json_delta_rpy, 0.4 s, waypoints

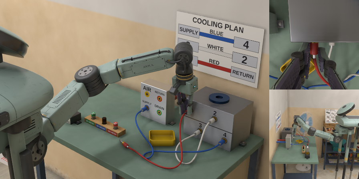R 796 -274 129, 17 -1 -99, -9 -100 -1, 15. Base. Camera -545 -1005 917, 73 54 -42, 59 -81 0

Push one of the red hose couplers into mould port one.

{"arm": {"position": {"x": 9.6, "y": 0.1, "z": -1.0}, "rotation": {"roll": -0.6, "pitch": -1.7, "yaw": -0.2}, "grip": 0.00}, "base": {"forward": 0.4, "left": -0.1, "turn_left": 0.0}}
